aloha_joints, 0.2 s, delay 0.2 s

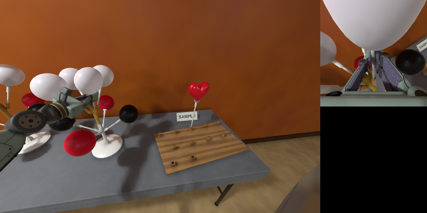R joints -78 94 74 111 51 22 50, 813 5 407, 70 -70 -10, -69 -64 -35, 8. Torso joints 607. Base. Camera 234 -45 639, 74 -42 -52, -50 -87 0
[-1.365, 1.636, 1.283, 1.930, 0.889, 0.391, 0.865, 0.07, 0.607, 0.000, 0.000, 0.000]

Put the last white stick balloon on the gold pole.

[-1.359, 1.616, 1.296, 1.926, 0.898, 0.391, 0.881, 0.00, 0.607, 0.000, 0.000, 0.000]
